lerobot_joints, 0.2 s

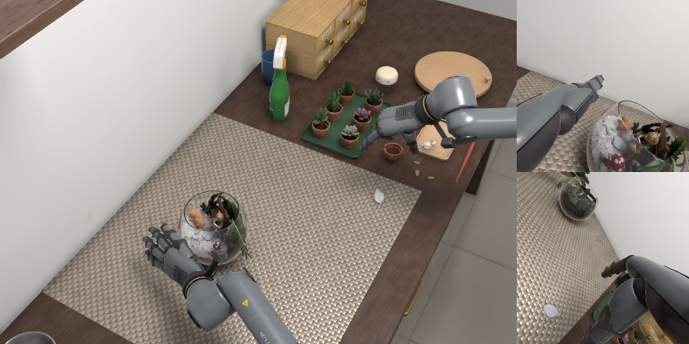R joints 17 86 -8 127 65 -66 20, 555 -334 172, 14 -23 -96, 93 37 4, 71, tips 17 -13 122, 29 105 124, 6 44 75, -13 40 67. L joints 55 30 -35 61 73 -29 51, 820 75 104, 20 -88 -43, -97 -22 0, 27, tips 58 -103 74, 33 -140 100, 6 -153 102, -22 -144 97. Torso joints 496. Camera 252 740 1206, 36 -59 -72, -86 -50 -2
{"right_j1.pos": 16.9, "right_j2.pos": 86.1, "right_j3.pos": -7.7, "right_j4.pos": 126.6, "right_j5.pos": 65.1, "right_j6.pos": -66.3, "right_j7.pos": 20.1, "right_grip.pos": 74, "right_thumb_x.pos": 16.9, "right_thumb_y.pos": -12.9, "right_thumb_z.pos": 121.9, "right_index_x.pos": 29.0, "right_index_y.pos": 104.9, "right_index_z.pos": 123.5, "right_middle_x.pos": 5.6, "right_middle_y.pos": 43.8, "right_middle_z.pos": 74.8, "right_ring_x.pos": -13.1, "right_ring_y.pos": 39.9, "right_ring_z.pos": 67.2, "left_j1.pos": 54.7, "left_j2.pos": 29.9, "left_j3.pos": -35.3, "left_j4.pos": 60.9, "left_j5.pos": 73.5, "left_j6.pos": -29.0, "left_j7.pos": 51.2, "left_grip.pos": 28, "left_thumb_x.pos": 58.4, "left_thumb_y.pos": -102.8, "left_thumb_z.pos": 74.0, "left_index_x.pos": 32.9, "left_index_y.pos": -139.9, "left_index_z.pos": 100.2, "left_middle_x.pos": 5.6, "left_middle_y.pos": -152.7, "left_middle_z.pos": 101.5, "left_ring_x.pos": -21.9, "left_ring_y.pos": -144.1, "left_ring_z.pos": 96.5, "t1.pos": 496.4}

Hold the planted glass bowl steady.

{"right_j1.pos": 16.8, "right_j2.pos": 86.1, "right_j3.pos": -7.7, "right_j4.pos": 126.7, "right_j5.pos": 65.1, "right_j6.pos": -66.3, "right_j7.pos": 20.1, "right_grip.pos": 74, "right_thumb_x.pos": 16.8, "right_thumb_y.pos": -12.7, "right_thumb_z.pos": 121.9, "right_index_x.pos": 29.1, "right_index_y.pos": 104.9, "right_index_z.pos": 123.5, "right_middle_x.pos": 5.6, "right_middle_y.pos": 43.8, "right_middle_z.pos": 74.7, "right_ring_x.pos": -13.3, "right_ring_y.pos": 40.1, "right_ring_z.pos": 67.9, "left_j1.pos": 55.6, "left_j2.pos": 27.5, "left_j3.pos": -36.2, "left_j4.pos": 59.0, "left_j5.pos": 71.6, "left_j6.pos": -27.7, "left_j7.pos": 52.4, "left_grip.pos": 28, "left_thumb_x.pos": 59.1, "left_thumb_y.pos": -103.4, "left_thumb_z.pos": 74.1, "left_index_x.pos": 33.4, "left_index_y.pos": -141.9, "left_index_z.pos": 97.1, "left_middle_x.pos": 5.6, "left_middle_y.pos": -152.2, "left_middle_z.pos": 101.7, "left_ring_x.pos": -22.2, "left_ring_y.pos": -144.1, "left_ring_z.pos": 96.5, "t1.pos": 496.4}
